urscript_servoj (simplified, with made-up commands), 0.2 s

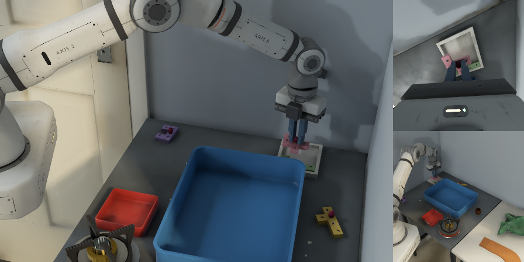R joints -8 62 58 0 60 -44, 764 100 848, 0 0 -100, 79 -61 1, 12. Torso joints 501. Base. Camera 445 -1052 1672, 5 82 -57, 100 -6 0
servoj([-0.1431, 1.0839, 1.0142, -0.0047, 1.0396, -0.7731])
rq_move(227)
set_torso([0.501])
set_base([0.000, 0.000, 0.0000])

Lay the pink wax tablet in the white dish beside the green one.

servoj([-0.1433, 1.1042, 1.0128, -0.0063, 1.0157, -0.7706])
rq_move(234)
set_base([0.000, 0.000, 0.0001])
